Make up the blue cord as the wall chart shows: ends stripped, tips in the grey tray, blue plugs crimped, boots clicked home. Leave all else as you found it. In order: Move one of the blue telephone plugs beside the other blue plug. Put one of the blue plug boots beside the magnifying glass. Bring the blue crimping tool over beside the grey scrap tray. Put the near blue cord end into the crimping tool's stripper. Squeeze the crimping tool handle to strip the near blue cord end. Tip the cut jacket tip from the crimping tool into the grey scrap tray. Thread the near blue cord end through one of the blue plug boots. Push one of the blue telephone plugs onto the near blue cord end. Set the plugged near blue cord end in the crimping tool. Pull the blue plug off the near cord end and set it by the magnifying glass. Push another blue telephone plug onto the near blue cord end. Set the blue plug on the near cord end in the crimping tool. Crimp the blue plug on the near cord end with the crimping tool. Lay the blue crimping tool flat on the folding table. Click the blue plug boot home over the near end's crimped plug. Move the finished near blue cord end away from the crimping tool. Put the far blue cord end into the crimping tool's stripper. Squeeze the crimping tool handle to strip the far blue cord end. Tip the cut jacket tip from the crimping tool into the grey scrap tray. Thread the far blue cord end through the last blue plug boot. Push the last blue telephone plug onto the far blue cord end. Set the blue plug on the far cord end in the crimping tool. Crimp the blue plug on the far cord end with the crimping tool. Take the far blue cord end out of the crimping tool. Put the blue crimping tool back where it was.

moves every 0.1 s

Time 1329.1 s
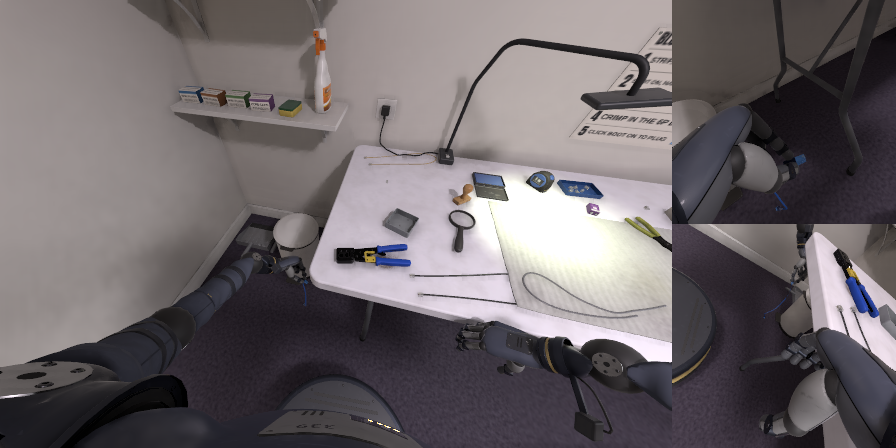C549 R586650282500600500417500555075t515502624i521592625m504592625r488593622l472594608e638551219 L467698359542587473447500415000t516465625i517448625m506455565r490458558l478459552e416618287 E509549

hold
R500490500 L497483500501502501500
R501481500501499499500 L494467499502503501500
R502477500502499499500 L493460498502504501500t500492498
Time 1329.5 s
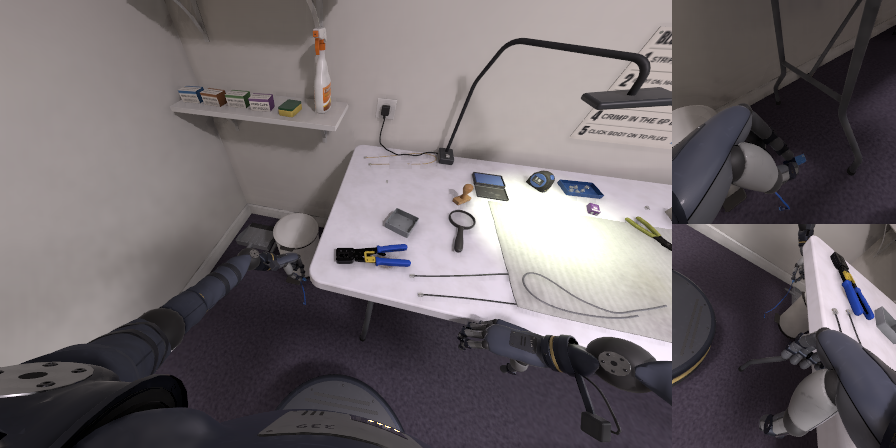C549 R586646282500600501416500555075t515502624i521592625m504592625r488593622l472594608e637549216 L466692358541587474445501417000t516465625i517448625m506455565r490458558l478459552e410616285 E509549

R502478500502500499500 L494461498502504501500t501491497i502508497r500500499
R502479503502500500500 L494461499502504502500t501489496i502510496m500500499r500500498l501500499
R501479503502499500500 L495461499502504502500t501488496i502511495
R501478504502499499500 L495460500502504501500t501487496i502513495m500500498l500499499
